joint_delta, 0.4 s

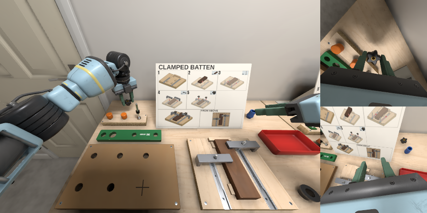R joints 117 89 -66 133 -95 63 26, 470 -339 193, 66 27 -70, 38 -93 0, 42. L joints 115 15 -68 51 -108 103 72, 670 173 74, 0 1 -100, 63 -77 -1, 39. Torso joints 361. Base. Head 0 40. Camera 215 0 422, 77 0 -64, 0 -100 0

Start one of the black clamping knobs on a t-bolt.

R491502492502492491501500 L592526446541607542540490 T506 E500500
